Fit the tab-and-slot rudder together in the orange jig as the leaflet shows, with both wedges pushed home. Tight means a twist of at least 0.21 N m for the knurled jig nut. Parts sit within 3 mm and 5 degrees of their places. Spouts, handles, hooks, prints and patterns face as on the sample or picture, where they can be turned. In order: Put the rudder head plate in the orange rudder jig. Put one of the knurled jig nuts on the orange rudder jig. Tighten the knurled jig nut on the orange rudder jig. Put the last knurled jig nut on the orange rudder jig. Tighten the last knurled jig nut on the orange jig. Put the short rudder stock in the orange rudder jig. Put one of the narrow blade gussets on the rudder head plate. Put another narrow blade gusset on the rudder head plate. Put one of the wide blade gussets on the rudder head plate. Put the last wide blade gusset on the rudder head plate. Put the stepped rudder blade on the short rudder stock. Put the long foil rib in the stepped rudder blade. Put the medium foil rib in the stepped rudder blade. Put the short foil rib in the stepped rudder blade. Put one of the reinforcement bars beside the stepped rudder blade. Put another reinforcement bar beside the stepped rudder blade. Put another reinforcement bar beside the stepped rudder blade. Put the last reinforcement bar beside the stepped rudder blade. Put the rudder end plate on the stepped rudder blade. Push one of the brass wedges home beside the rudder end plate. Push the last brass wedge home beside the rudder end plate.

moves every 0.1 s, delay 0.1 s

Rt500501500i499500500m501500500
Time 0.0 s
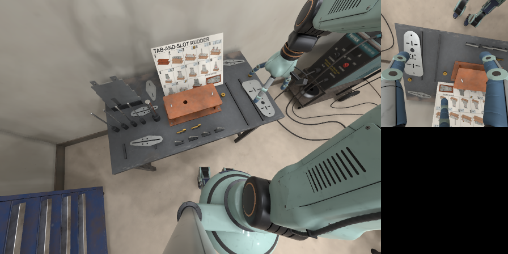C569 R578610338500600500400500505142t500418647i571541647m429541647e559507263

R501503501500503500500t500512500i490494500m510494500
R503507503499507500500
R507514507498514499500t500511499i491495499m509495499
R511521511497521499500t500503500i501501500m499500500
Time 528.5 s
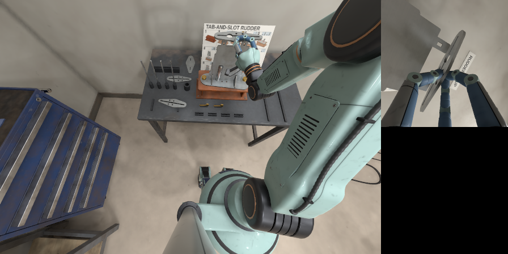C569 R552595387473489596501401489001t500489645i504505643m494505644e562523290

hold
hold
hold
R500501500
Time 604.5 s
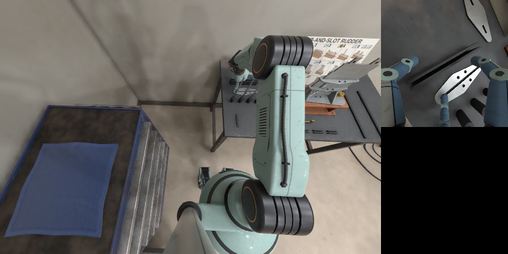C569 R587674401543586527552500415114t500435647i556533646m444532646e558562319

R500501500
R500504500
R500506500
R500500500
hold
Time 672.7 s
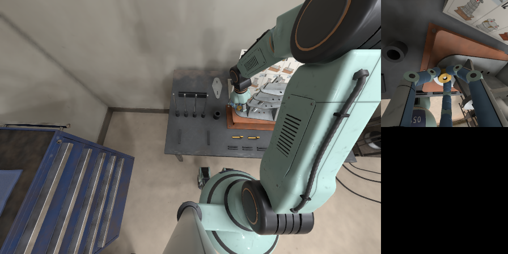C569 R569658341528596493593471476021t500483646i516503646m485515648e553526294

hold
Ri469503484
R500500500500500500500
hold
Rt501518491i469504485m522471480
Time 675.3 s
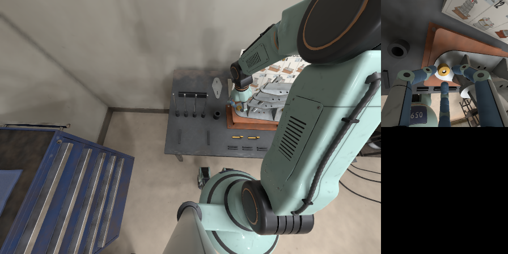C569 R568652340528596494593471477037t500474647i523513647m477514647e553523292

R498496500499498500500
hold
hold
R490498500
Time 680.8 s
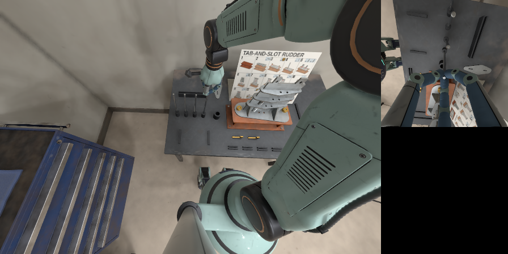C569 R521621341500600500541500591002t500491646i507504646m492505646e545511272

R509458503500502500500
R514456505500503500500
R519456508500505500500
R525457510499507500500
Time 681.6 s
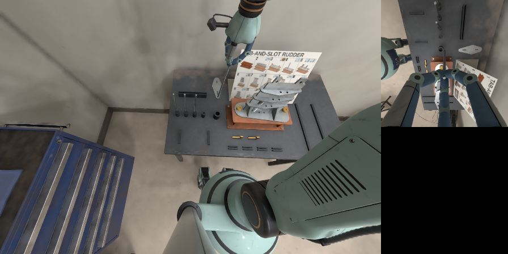C569 R540585348499600500556500583002t500491646i507504646m492505646e551507262

R543466510500511500500
R545468507500511500500
R546470503500512499500
R547473498500512499500
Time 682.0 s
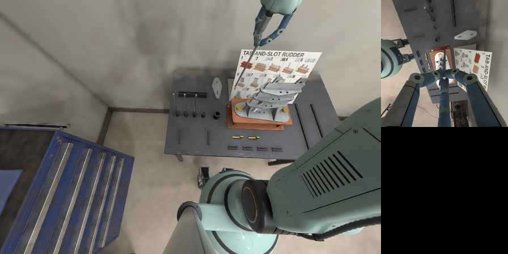C569 R559570352499600500569501572002t500491646i507504646m492505646e555508264

R548476494500511499500
R548479490500510499500
R546482488500510499500i479488484m522486483
R543485487499510499500
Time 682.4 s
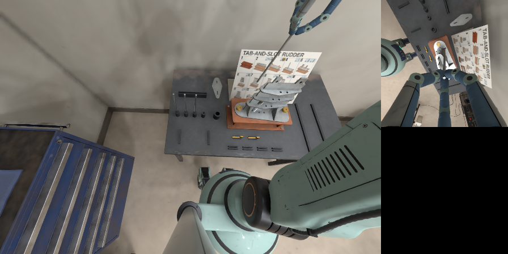C569 R580560348499600501580500559002t500491646i507504646m492505646e559508264

R536490488499508500500
R531493489500506500500
R523497491500505499500
R516499494500504499500
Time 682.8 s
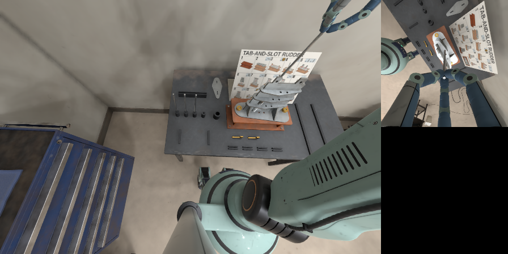C569 R595556343499600500587501550002t500491646i507504646m492505646e562508264

R509501497
R505502499
hold
R501501500
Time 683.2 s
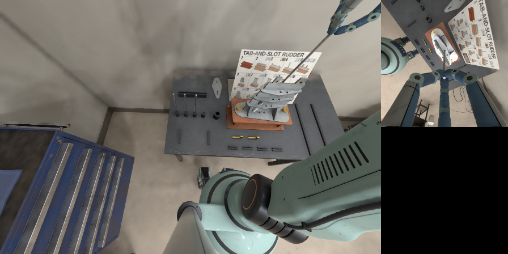C569 R599556342499600500588500548002t500491646i507504646m492505646e563508264

hold
hold
hold
R500501499500501500500
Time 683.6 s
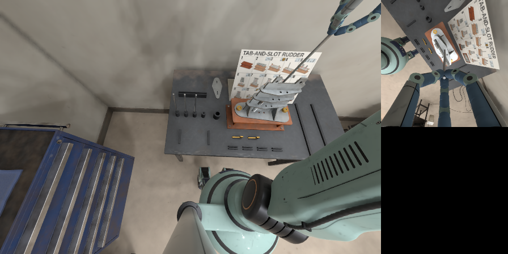C569 R599556342500600500588500548002t500491646i507504646m492505646e564508264

R501503499
R501504500
R501505500
R501506500
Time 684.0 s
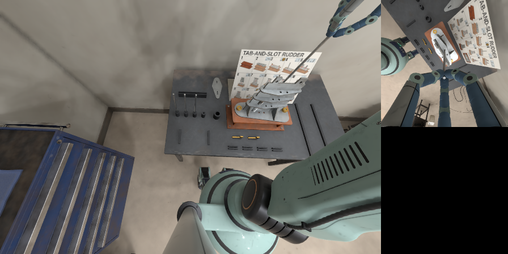C569 R600558342500600500588500547002t500491646i507504646m492505646e563508264

R501505500
R500505500
R500505500
R500503500
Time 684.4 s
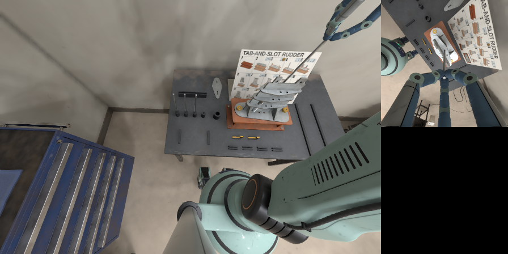C569 R600560342500600500588500547002t500491646i507504646m492505646e563508263

hold
hold
R499507501t500516490i481489486m520486485
R497515502t500514492i483491489m517488488
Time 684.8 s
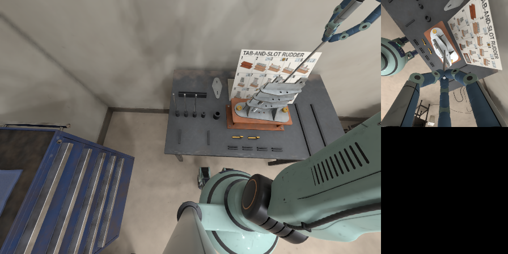C569 R600561342500600500588500547002t500491646i507504646m492505646e563508263

R497520502t500512494i485492491m515489490
R499523501t500511494i487493492m513490491
R500524500t500510495i488493493m512490492
R500524500i489494493m512491492
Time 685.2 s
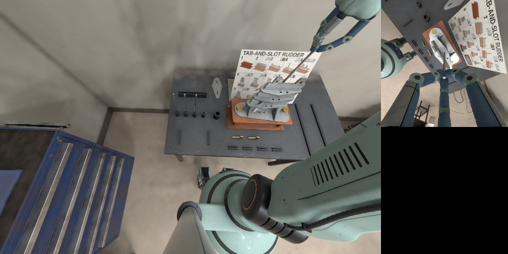C569 R599571343500600500588500547003t500491646i507504646m491504646e563508263

R500524500t499510495m511492493
R500525500500501499500t499509495i490494494
R500525501499501499500
R500523501497500500500
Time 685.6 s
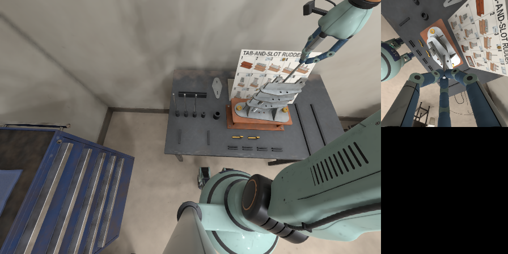C569 R599582343500600500589500546003t500490646i507504646m491504646e563508264

R500520501492500501500
R500517502488500501500i491495495m510492494
R500517503484500501500
R500517503482500501500
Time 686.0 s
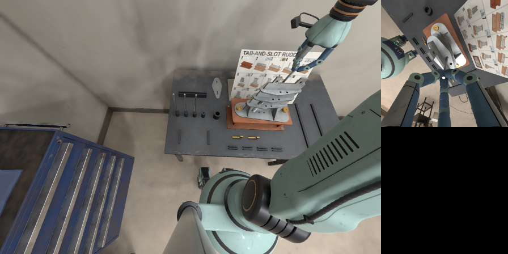C569 R599590343499599486589507546003t500490646i507504646m491504646e566511271

R500517503481500501500
R500517503482500500500
R500517503484499500500
R500516501487500501500t499509495i492495495m512493492
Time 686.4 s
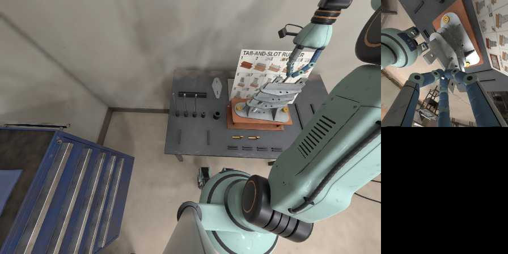C569 R599597343499592460588520542003t500490646i507504646m490504647e570521286

R501516500491500501500
R500516500494500500500t499509495i493495496
R500514500498500500500
R500512500
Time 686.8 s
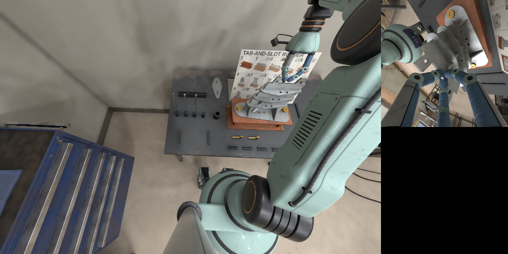C569 R599604343498586449588525540004t500490646i507504645m489504647e572529295

R500509499
R500507500t499508496i495496498m512495493
R500505500t499507497i497497499m510496494
Rt499507497
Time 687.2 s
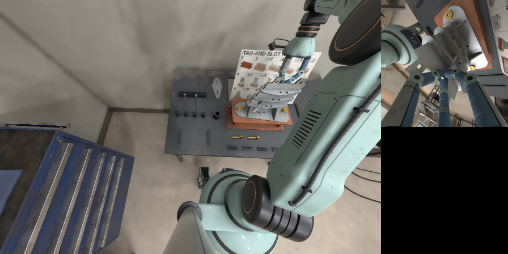C569 R599608344498587450588525540004t500490646i507504646m490504647e573529296

Rt499508496m511495493
Rt499509496i495496498m512494493
R500501500500500500500t499507497i496497498m510495495
Rt500502499i499499499m503498498
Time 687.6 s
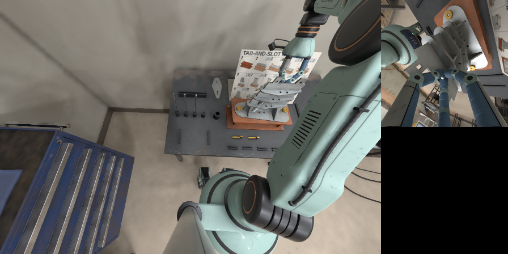C569 R599608344498587450588525540004t500490647i507504646m490505647e573530296

Rt500499500i501501500m499501500
Rt500496500i503502500m497502500
Rt500495500i505503501m496503500
Rt500495500i506504501m496503500
Rt500497500i505503501m496503500
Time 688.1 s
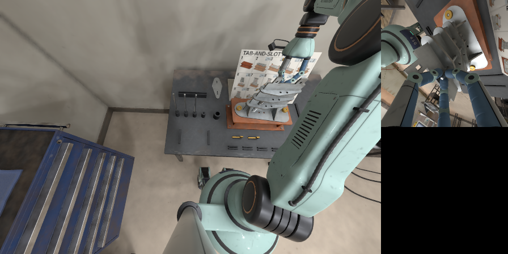C569 R599608344498587450588525540010t500486647i510506646m488506647e573530296

hold
Ri501500500m499501500
hold
Rm501500500
hold
R500498501
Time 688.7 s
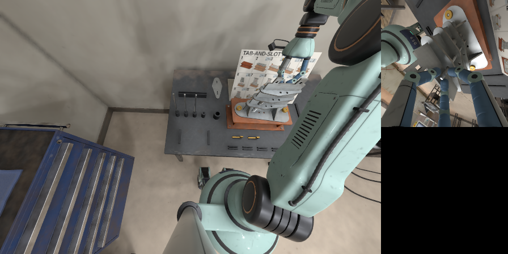C569 R599608344498587450588525540018t500483647i514508647m485509647e573530296

R500492502m501499500
R500486504
R500484504
R500485503
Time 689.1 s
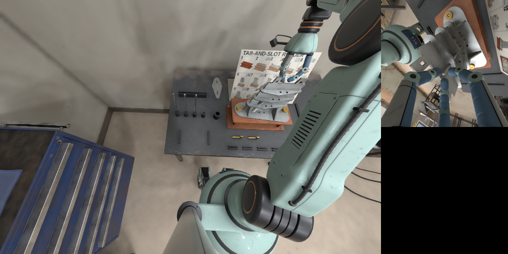C569 R599604345498587450588525540017t500483647i514508647m486508647e573530296

R500491502
hold
hold
R499491500t500499500i501501500m499501500
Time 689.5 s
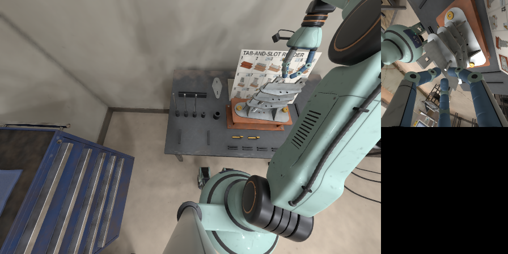C569 R599601345498587450588525540017t500483647i514508647m486508646e572530296

R495484501501498501500
R478492506504494503500
R460505511507490505500
R449512513508487506500
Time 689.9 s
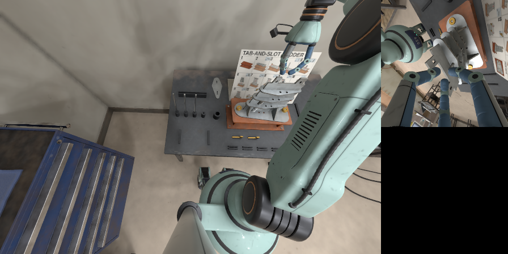C569 R592598347498589454585526546019t500482647i515509647m485509646e570528294

R446513514509486506500
R445514514510486506500
R445514512510485506500
R444514508509485506500
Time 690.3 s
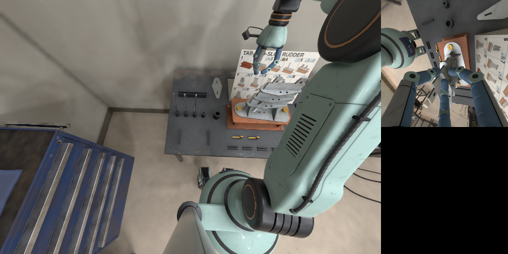C569 R569604354499594466571525566019t500482647i515509647m485509647e561524291

R444514502509485505500
R444514495510485504500
R445513489510484504500
R446513484510484504500
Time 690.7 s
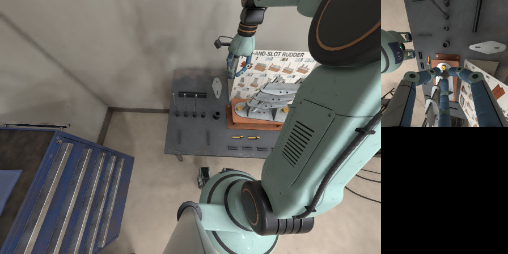C569 R545610354500598479551518584019t500482647i515509647m485509647e552519286

R447513481509485503500
R447513479509485502500
R448513479509485502500
R455512482508486501500
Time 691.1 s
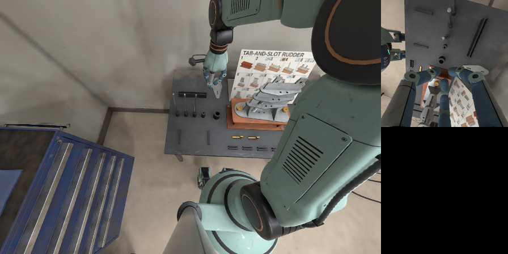C569 R521616346500600492529507595019t500482647i515509647m485509647e545514277

R463512486506489501500
R478513492503494501500
R491514496501497501500
R499509500
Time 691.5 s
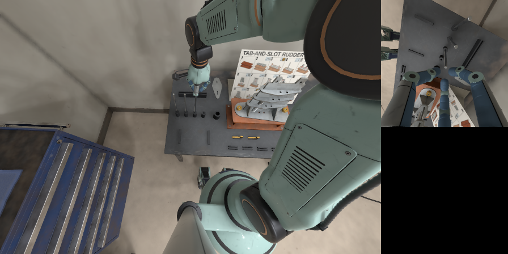C569 R508622341500600500516500599019t500482647i515509647m485509647e541513274

R501503500500500500500
hold
hold
R499507501
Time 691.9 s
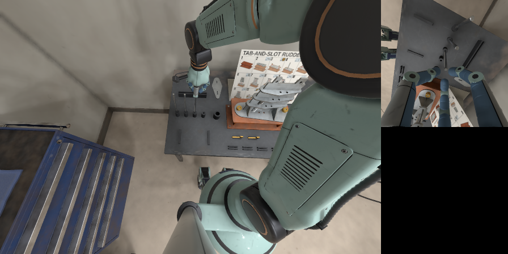C569 R508623341500600500515500599019t500482647i515509647m485509647e540513275

R498515502
R498517502500501500500
R499514501
R500508501
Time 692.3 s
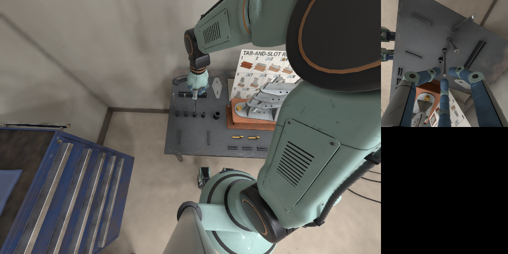C569 R507629341500600500516500599019t500482647i515509647m485509647e539515277

hold
R500500500
hold
Rt500506500i496497500m504497500
hold
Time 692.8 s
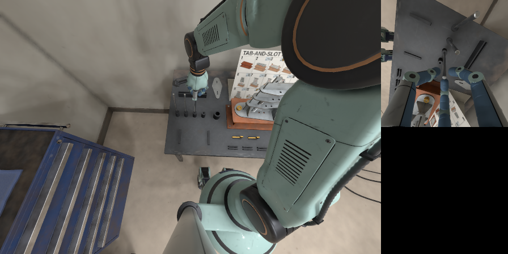C569 R507630341500600500516500599019t500482647i515509647m485509647e538515278

Rt500506500i496497500m504497500
Rt500506500i495497500m505497500
Rt500506500i495498500
Rt500506500i495497500m505498500
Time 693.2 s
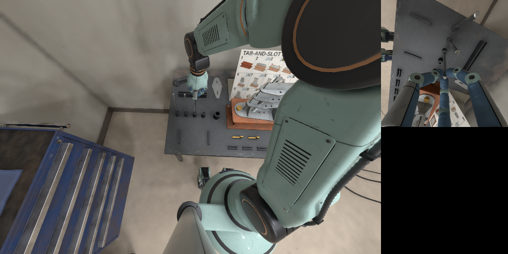C569 R507630341500600500516500599006t500490647i510506647m490506647e538515278

Rt500502498i497498498m503498498
Rt500505496i493495495m508495495
Rt500508494i489493492m511493492
Rt500509495i488494493m511494493
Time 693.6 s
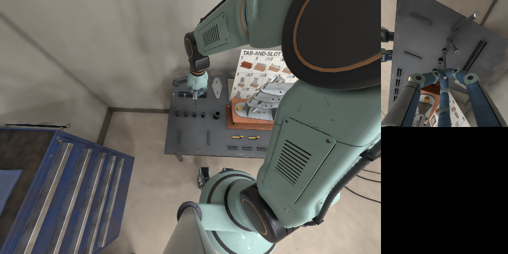C569 R507630341500600500516500599004t500491647i509505647m491505647e538515278

hold
hold
R500495500t500513493i483491489m516491489
R500488500t500518489i477488483m522487483
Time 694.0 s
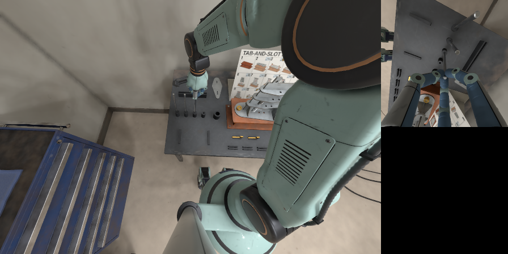C569 R507630341500600500516500599003t500492646i509505646m491505646e538515278

R500481500m523487483
R500475500
R501468500
R501460500500501500500
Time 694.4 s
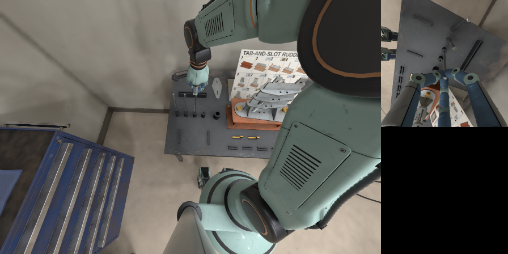C569 R507621341500600500516500599002t500493646i508504646m492504646e540513275

R502453499500502500500
R502448500499503500500
R503445500499505500500
R505444500500506500500
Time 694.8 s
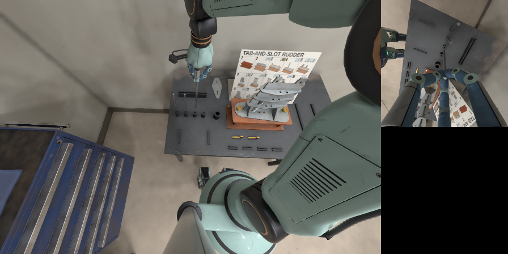C569 R508600341500600500520500598002t500493646i508504646m492504646e543509267

R506442500500507500500
R506442500499508500500
R507441500499508499500
R508443500500509499500
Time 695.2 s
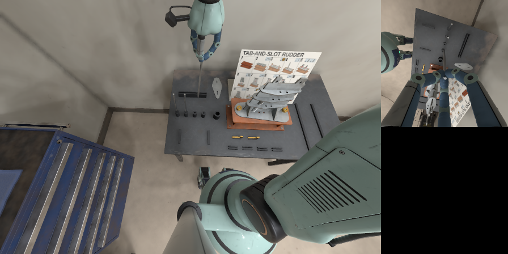C569 R511574341499600500531500595002t500493646i508504646m492504646e546507262

R511444500500510500500
R515446500499510500500
R521451501499509499500
R527457501500510499500
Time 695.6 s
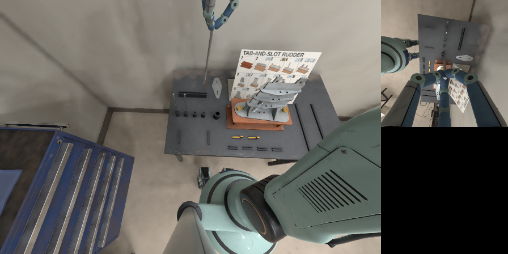C569 R516550341500600500544500590002t500493646i508504646m492504646e547507262

R535466500500510500500
R542473500500510500500
R549481500500510499500
R553488500500510499500
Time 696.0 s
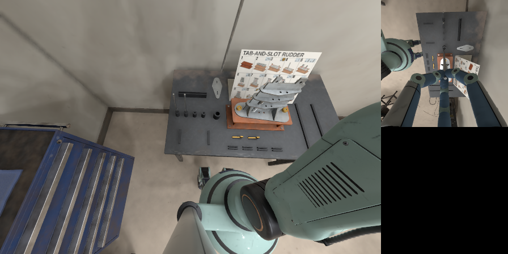C569 R533536341500600500557500582002t500493646i508504646m492505646e549507263

R556493500499510499500
R558497501500509499500
R558500501500509499500i476488483
R559501500500509499500
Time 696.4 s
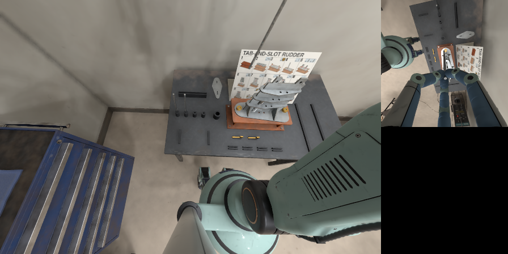C569 R557533342500600500568500573002t500493646i508504646m492505646e554507262

R558503500500509499500
R557506501500509499500
R554511501500509499500
R550516501500509498500
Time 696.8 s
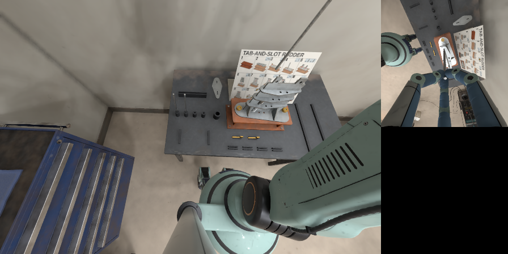C569 R582535342499600500578501563002t500493646i508505646m492504646e560508265

R543522501500509498500
R536527501500508499500
R527528500500507499500
R520527500500506499500
